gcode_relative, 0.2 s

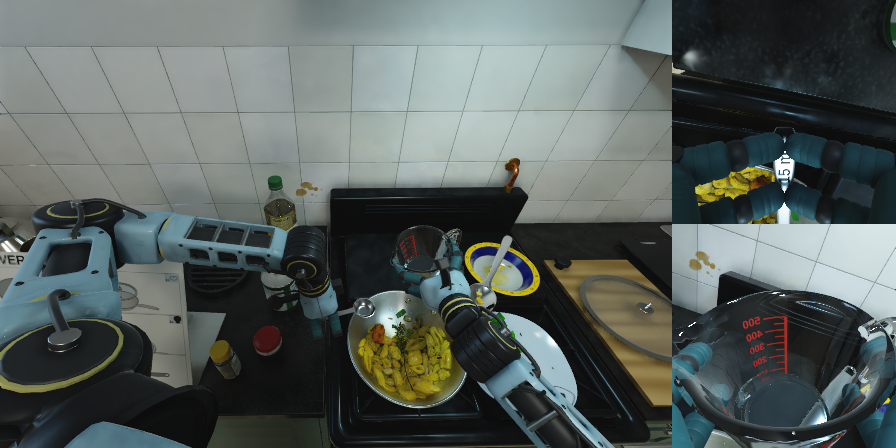R 556 104 215, 75 62 -23, 66 -69 29, 107, tips 18 -60 130, 19 64 130, -19 54 132, -19 -52 132. L 371 233 121, 10 -9 -99, 70 71 1, 0, tips 19 8 107, 19 -7 107, -19 -7 107, -19 8 107. Base. Head 33 41. Camera 125 47 661, 63 41 -66, 54 -84 0

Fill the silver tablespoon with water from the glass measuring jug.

T1 G91 G1 X-6.9 Y-4.6 Z0.6 A-3.8 B-6.1 C0.2 S92.3
T2 G91 G1 X9.6 Y-9.3 Z-4.9
